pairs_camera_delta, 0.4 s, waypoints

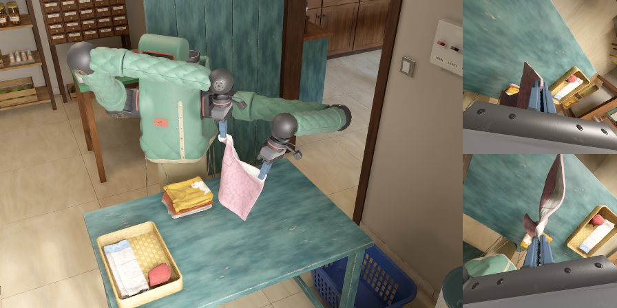R -29 -75 1718, 4 86 52, -28 51 -82, 4. L 112 77 1655, -33 84 44, -54 21 -81, 3. Base. Camera 1282, -1 -84 -54

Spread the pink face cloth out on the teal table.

R: position x=+23 y=+30 z=+27 rotation rx=+1.2 ry=+11.8 rz=+8.1 grip=-4 | L: position x=+24 y=+11 z=-8 rotation rx=-0.2 ry=+9.7 rz=-3.4 grip=-3 | base forward=+0 left=+0 turn_left=+0.0
